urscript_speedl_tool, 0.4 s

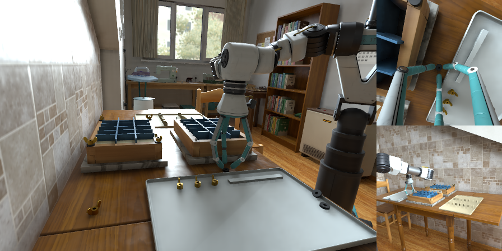R 124 263 579, 0 100 0, 10 0 -100, 24, tips 0 -19 199, 15 9 199, -16 9 199. Base. Camera 288, 1 26 97, 100 -5 0

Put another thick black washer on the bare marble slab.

speedl(in_tool([0.000, 0.001, 0.025, 0.00, 0.00, 0.00]), a=5)
rq_move(215)
set_thumb([0.000, 0.000, 0.000])
set_index([0.000, 0.000, 0.000])
set_middle([0.000, 0.000, 0.000])
set_base([0.000, 0.000, 0.000])
